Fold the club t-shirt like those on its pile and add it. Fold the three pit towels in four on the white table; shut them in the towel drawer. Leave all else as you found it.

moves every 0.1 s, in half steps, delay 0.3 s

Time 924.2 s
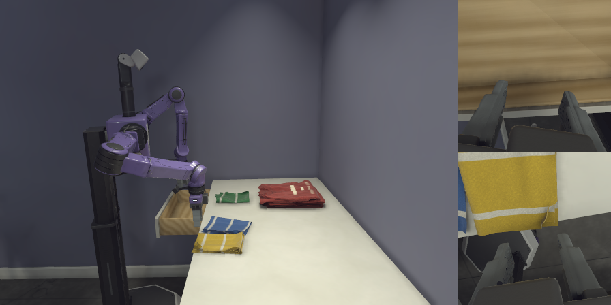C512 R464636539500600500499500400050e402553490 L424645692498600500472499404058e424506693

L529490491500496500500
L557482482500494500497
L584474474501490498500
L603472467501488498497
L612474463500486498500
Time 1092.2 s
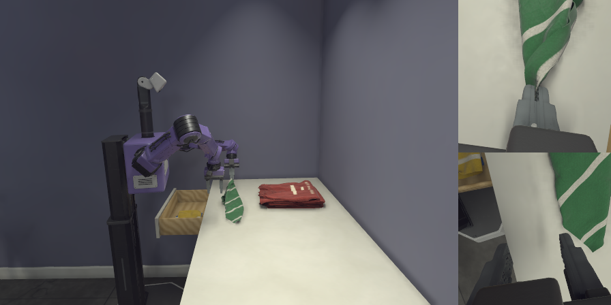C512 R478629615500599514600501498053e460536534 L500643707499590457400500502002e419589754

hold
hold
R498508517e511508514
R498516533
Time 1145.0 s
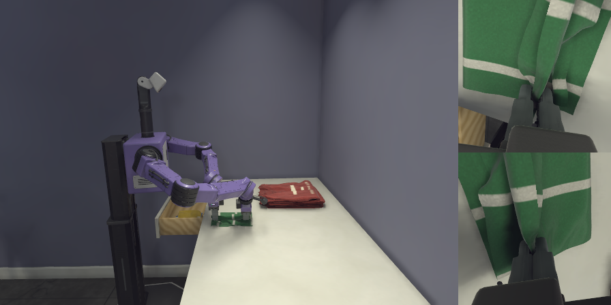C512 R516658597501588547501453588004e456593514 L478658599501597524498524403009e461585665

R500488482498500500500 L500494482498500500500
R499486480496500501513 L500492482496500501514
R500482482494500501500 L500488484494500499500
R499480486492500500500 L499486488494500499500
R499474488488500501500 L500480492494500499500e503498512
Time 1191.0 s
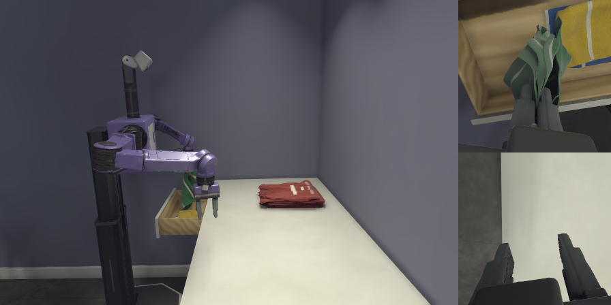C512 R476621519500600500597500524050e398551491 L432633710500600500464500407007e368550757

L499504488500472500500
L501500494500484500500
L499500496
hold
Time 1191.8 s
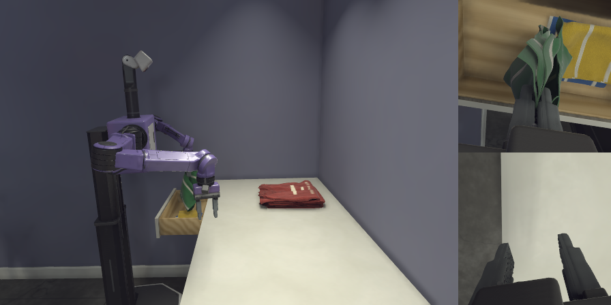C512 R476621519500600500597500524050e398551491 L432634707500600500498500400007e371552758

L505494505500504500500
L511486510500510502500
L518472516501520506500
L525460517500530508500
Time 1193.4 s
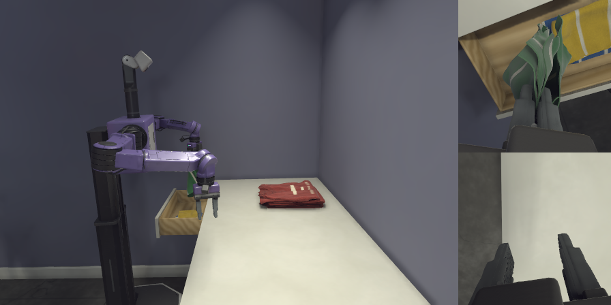C512 R476621519500600500597500524050e398551491 L443611709498600501445500416007e377552758

Re500498500 L524452470500540500500e549510497
L524452463500540500500e556510493
L524452455498540500500e567512488
L525452449500540500500
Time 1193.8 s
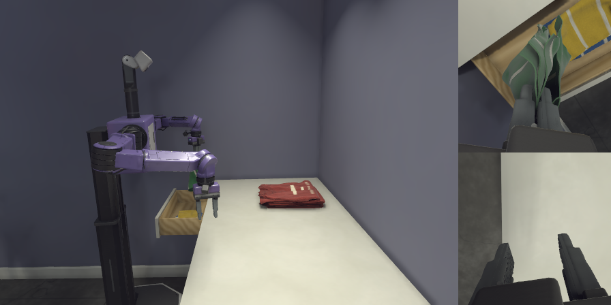C512 R476621519500600500597500524050e398551491 L447604707500600500429500429007e381552758

L524458445500540500500
L521462442500540500500
L521468440500540500500
L518474438500540500500
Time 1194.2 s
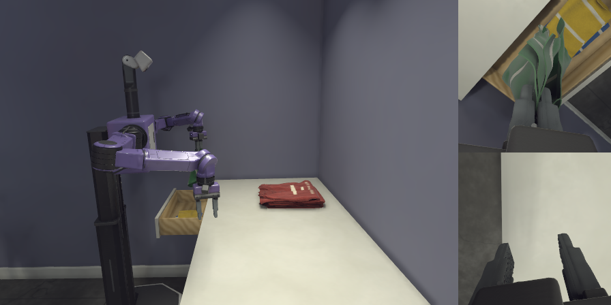C512 R476621519500600500597500524050e398551491 L451595699500600500414500450007e392553757

L517482432500538500500
L516488428500534500500e576504463
L513490423500532500500e573506462
Re498504500 L512490421498530500500e570504457
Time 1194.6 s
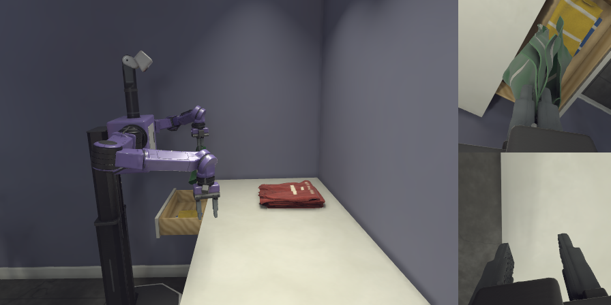C512 R476621519500600500597500524050e398551491 L455589689500600500404500471007e404553753

L510492422498528500500e567500455
L510494422500526500500e567504453
Re500502500 L508494420500526498500
L508496420500526498500
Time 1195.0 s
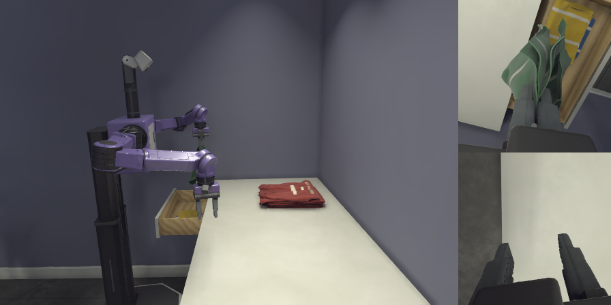C512 R476621519500600500597500524050e398551491 L457587677500600500400500490007e416553747

L505496419500524500500
L504498421500522500500
L502498432498520500500e545500446
L502498446498516500500e534506455
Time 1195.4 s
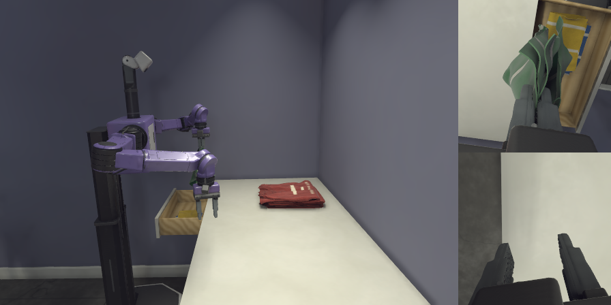C512 R476620519500600500597500524050e398551491 L459586664500600500400500506007e428553738

L500500467
hold
hold
hold
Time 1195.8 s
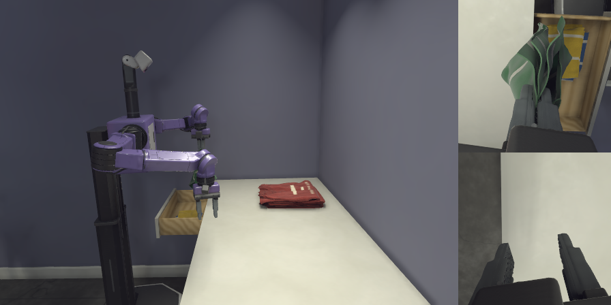C512 R476621519500600500597500524050e398551491 L460586653500600500401500516007e436553729

hold
hold
hold
hold
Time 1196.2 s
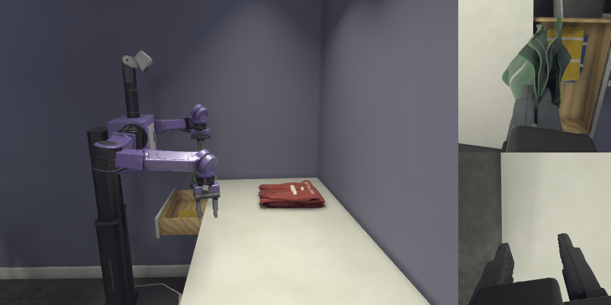C512 R476621519500600500597500524050e398551491 L460586650500600500402500519007e437553727

hold
hold
hold
hold
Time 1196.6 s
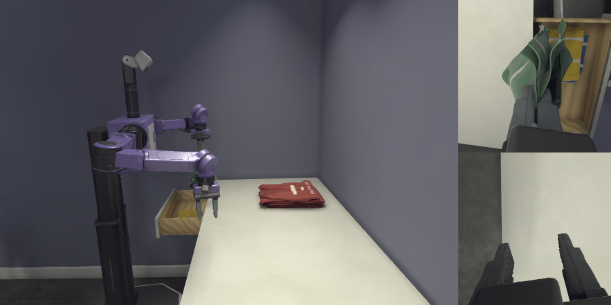C512 R476621519500600500597500524050e398551491 L460586650500600500402500519007e437553727

hold
hold
hold
hold
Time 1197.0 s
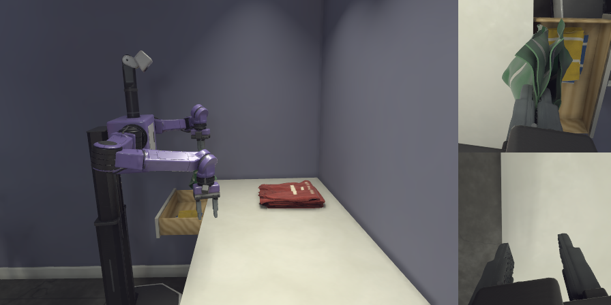C512 R476621519500600500597500524050e398551491 L460586650500600500402500519007e437553727

hold
hold
hold
hold
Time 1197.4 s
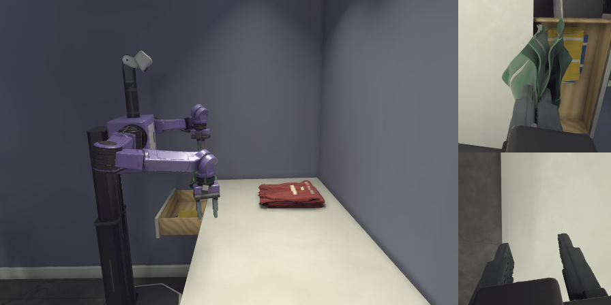C512 R476621519500600500597500524050e398551491 L460586650500600500402500519007e437553727

hold
hold
hold
hold
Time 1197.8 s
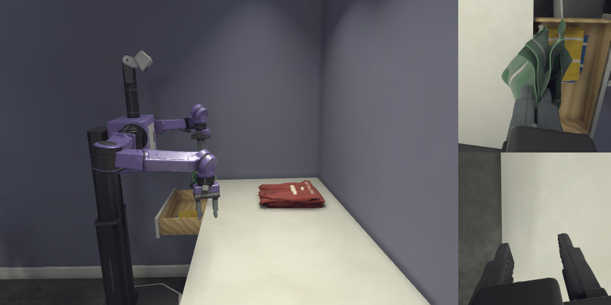C512 R476621519500600500597500524050e398551491 L460586650500600500402500519007e437553727

hold
hold
hold
hold
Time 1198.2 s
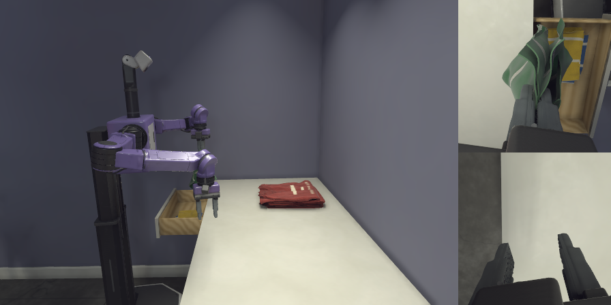C512 R476621519500600500597500524050e398551491 L460586650500600500402500519007e437553727

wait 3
B499500500
B491500500
B476500500
B461500500
B451500500
B449500500
B453500500
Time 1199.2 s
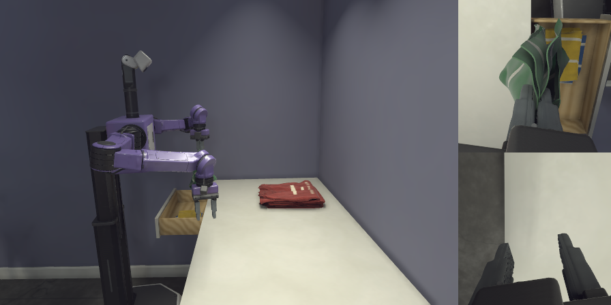C512 R473621519499600500597501524050e394551490 L457586650499600500402499519007e432553727

B465500500
L513504501500500500500 B481500500
hold
hold
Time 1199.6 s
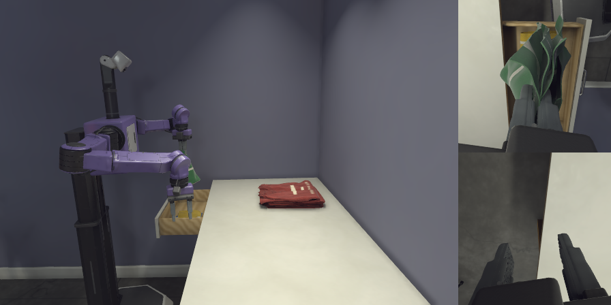C512 R452620516500600500597500524050e373551487 L435585647500600500402500519007e412553724

hold
hold
hold
hold
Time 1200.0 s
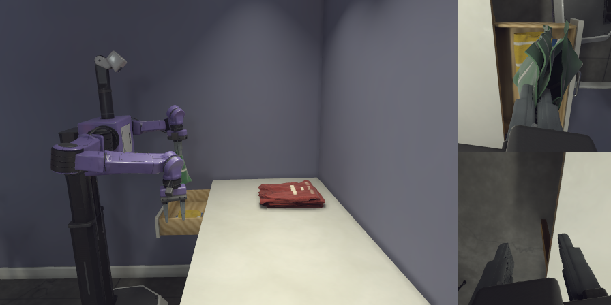C512 R445620515500600500597500524050e368551487 L429585646500600500402500519007e407553724

hold
hold
L502504510500492500500
L498508519500482500500
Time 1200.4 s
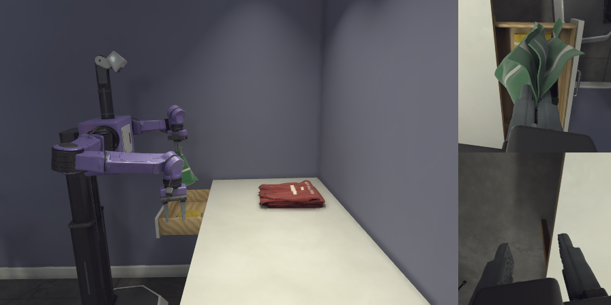C512 R445620515500600500597500524050e368551487 L429585646500600500402500519007e407553724

L497514532500470500500
L497518540500462500500
L499522546500458500500e467506541
L501524547500454500500e465510541
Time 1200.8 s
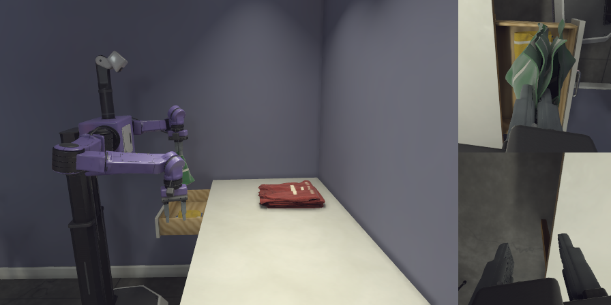C512 R446621515500600500597500524050e368551487 L430586647500600500401500515007e406553725

L499526548500454500500e464510537
L499528548500454500500e462508538
L499528548500454500500e461506536
L499530548500454500500e461506534
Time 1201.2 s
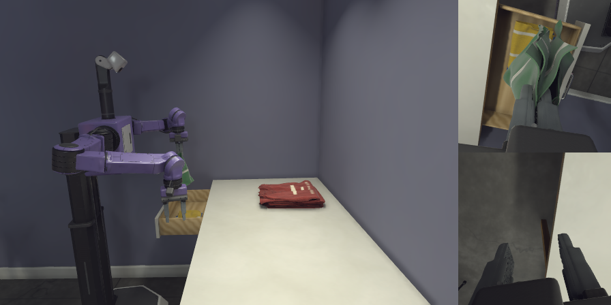C512 R446621515500600500597500524050e368551487 L430590654501600500400500492007e401554731

L501530547500454500500e460508532
L501532547500454502500e458508533
L499534549500454502500e459510528
L500536551502454500500e457510529
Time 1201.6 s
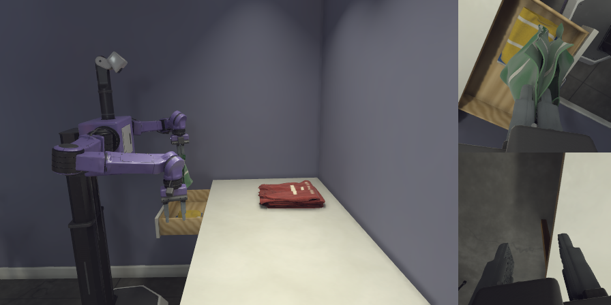C512 R446621515500600500597500524050e368552487 L429594662501600500406500466007e395555737

L500538551502452500500e456512529
L500540551500452500500
L498542552500454500500
L500544553500454500500
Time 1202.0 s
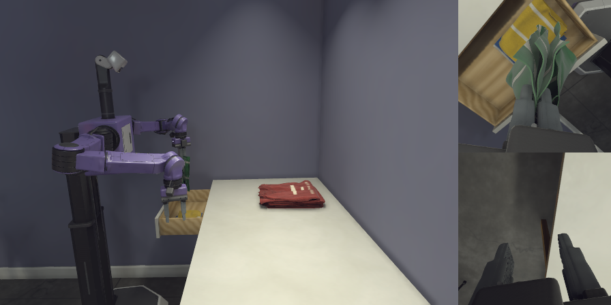C512 R446621515500600500597500524050e368551487 L430600670500600500419500442007e388557742

L500544551500454500500
L501542549500454500500
L500540543500454500500
L501540539500454500500
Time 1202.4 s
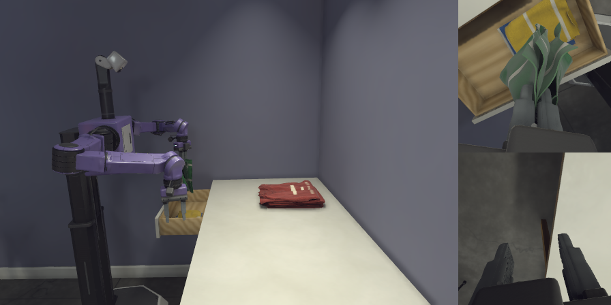C512 R446621515500600500597500524050e368551487 L430607679500600500437500422007e380558746

L501544537500454500500
L501548537500454500500e471512509
L501554537500454500500e471514509
L500556535500456500500e477514506
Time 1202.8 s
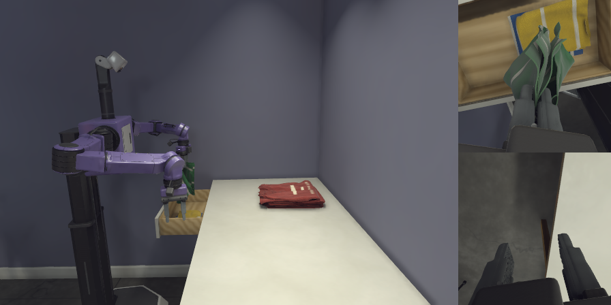C512 R446621515500600500597500524050e368551487 L430614686500600500460500408007e374559749

L500546527500464500500
L500532516500474500500
L499516506500484498500
hold
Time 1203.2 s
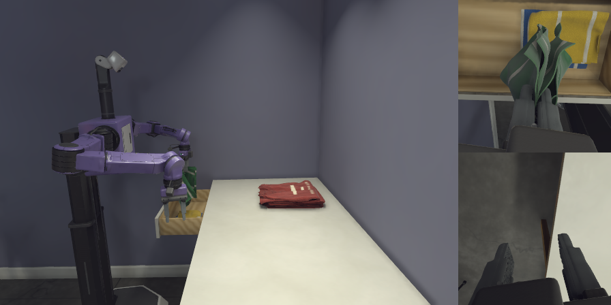C512 R446621515500600500597500524050e368551487 L430623692500600500486500401007e370561750

hold
hold
L500500500
hold
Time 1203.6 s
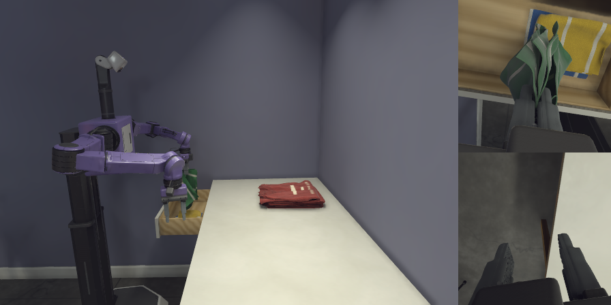C512 R446621515500600500597500524050e368551487 L430627694500600500498500400007e368561751

hold
hold
hold
hold
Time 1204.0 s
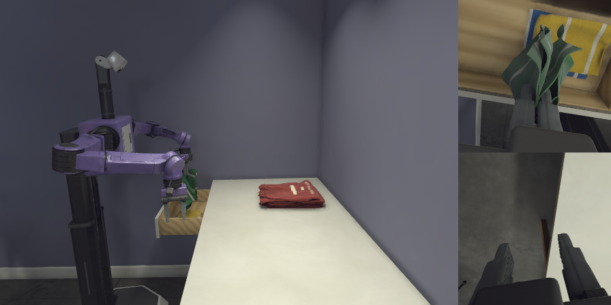C512 R446621515500600500597500524050e368551487 L430627694501600500498500400007e368561751

hold
hold
hold
hold
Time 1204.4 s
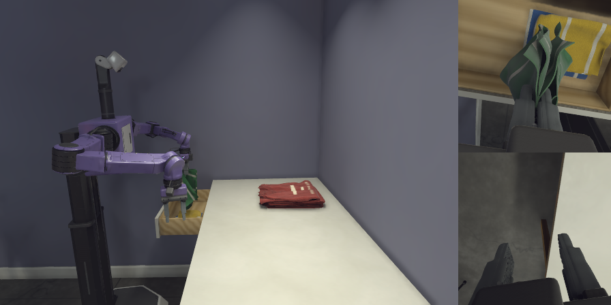C512 R446621515500600500597500524050e368551487 L430627694501600500498500400007e368561751

hold
hold
hold
hold
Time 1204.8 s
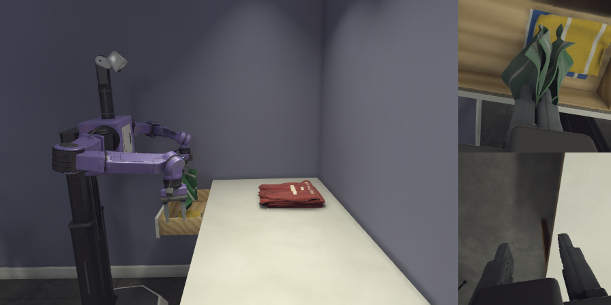C512 R446621515500600500597500524050e368551487 L430627694501600500498500400007e368561751

hold
hold
hold
hold
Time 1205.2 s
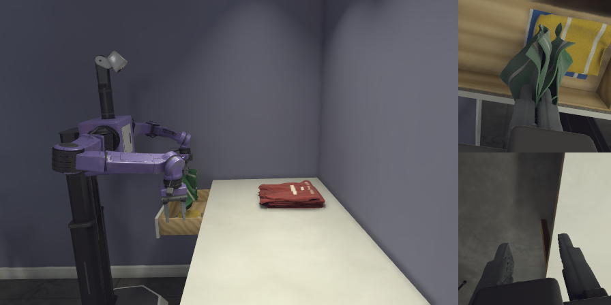C512 R446621515500600500597500524050e368551487 L430627694501600500498500400007e368561751

hold
hold
hold
hold
L500500500
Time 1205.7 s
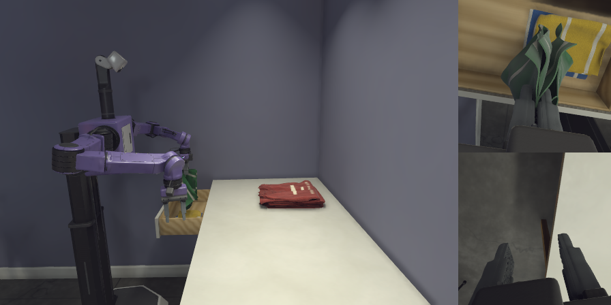C512 R446621515500600500597500524050e368551487 L430627694501600500498500400007e368561751

L504508501500496500500
L511516502500492502500
L517528502500486502500
L521534503500482502500
L524540507500480500500
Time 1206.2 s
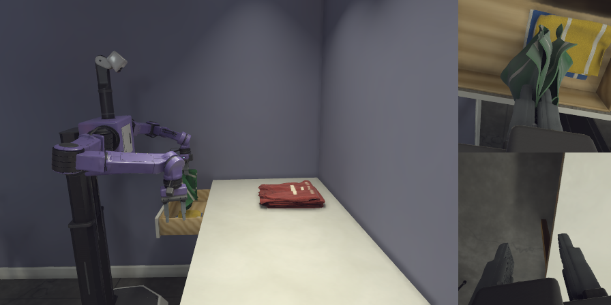C512 R446621515500600500597500524050e368551487 L430628694501600500499500400007e368562751

L523542511498480499500
L520542516498480499500
L515542519498482499500
L509540522498488499500
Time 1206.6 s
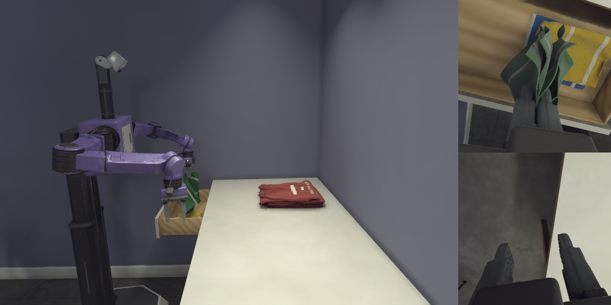C512 R446621515500600500597500524050e368551487 L434633695499600500509500400007e371564749

L503540528496492499500e486514501
L499538531
L496538534496498499500
L494536534496500499500
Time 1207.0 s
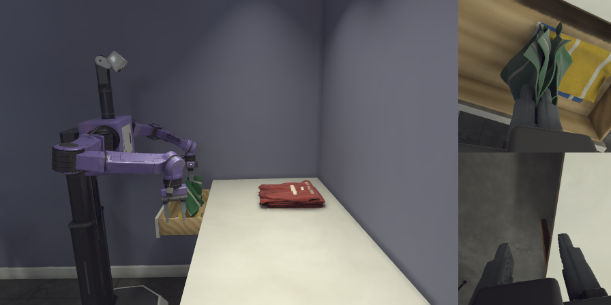C512 R446621515500600500597500524050e368551487 L436640698500600499518499402007e372565749

L494536534
L492536535498500499500
L494534534498500499500
L492534535
